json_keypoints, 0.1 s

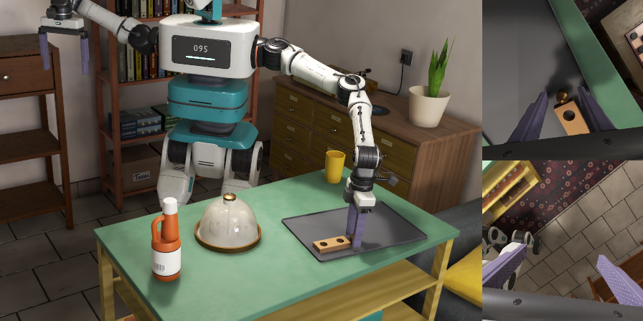R 279 -424 375, 0 0 -100, 0 -100 0, 128. L 474 576 28, 0 0 -100, 95 32 0, 54. Base. Camera 1951 534 914, -89 -19 -42, -23 97 5
{"right": {"points": [279.4, -424.4, 494.6, 279.3, -350.3, 374.6, 279.4, -498.3, 374.5]}, "left": {"points": [474.4, 576.4, 147.9, 509.4, 588.0, 27.8, 439.1, 564.1, 27.9]}, "base": [0.0, 0.0, 0.000]}

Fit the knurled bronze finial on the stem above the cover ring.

{"left": {"points": [474.2, 576.3, 145.3, 509.4, 588.0, 25.3, 439.0, 564.0, 25.4]}}
